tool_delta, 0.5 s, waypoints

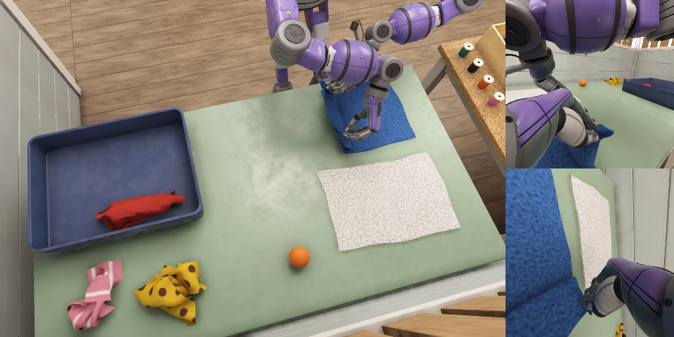R 314 957 505, -67 73 -16, 47 23 -85, 0, tips 14 42 123, 22 46 124, 4 51 125, -13 47 122. L 269 956 677, -67 73 -17, 1 24 97, 0, tips 16 -38 125, 24 -53 126, 5 -52 126, -12 -47 122. Base. Camera 1040, 1 93 37, 100 -1 0

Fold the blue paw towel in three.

R532512488504488499500t505527486i497484492m501490495r500500500 L467512488504512500500t503466484i495521491m499510495r500499500 B500500500
